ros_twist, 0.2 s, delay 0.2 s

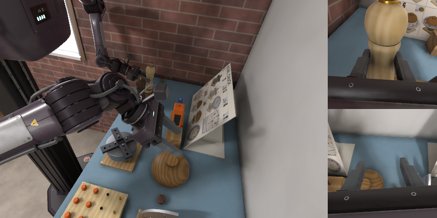R 524 -239 318, 74 0 -67, 0 -100 0, 60. L 380 362 108, 96 -10 -26, -8 -99 8, 41. Base. Camera 481 -518 680, 1 74 -67, 100 6 8

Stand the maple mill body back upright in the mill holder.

right_twist: {linear: {x: 0.000, y: 0.000, z: 0.000}, angular: {x: 0.00, y: 0.00, z: 0.00}}
right_gripper: {position: 0.060}
left_twist: {linear: {x: -0.018, y: -0.013, z: -0.005}, angular: {x: 0.13, y: -0.17, z: 0.00}}
left_gripper: {position: 0.001}
cmd_vel: {linear: {x: 0.000, y: 0.000}, angular: {z: 0.00}}
